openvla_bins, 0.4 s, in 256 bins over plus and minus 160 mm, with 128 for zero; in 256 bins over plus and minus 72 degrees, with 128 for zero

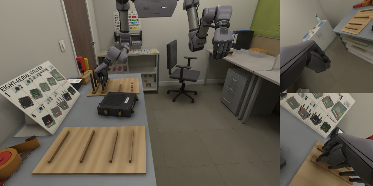R -272 -84 1045, 4 88 47, -100 5 -2, 9, tips 15 35 125, 22 59 126, 5 59 125, -11 40 66, -27 37 60. L 381 -183 741, 3 89 46, 28 -45 85, 0, tips 14 -39 124, 21 -48 125, 5 -49 125, -11 -51 122, -29 -52 109. Base. Camera 1366, -3 -88 -47

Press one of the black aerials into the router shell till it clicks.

128 128 128 128 128 128 0 130 149 119 128 118 124 128 121 123 128 128 125 128 128 126 128 128 128 128 128 128 0 128 128 128 128 128 128 128 128 128 128 128 128 128 128 128 128 128 128
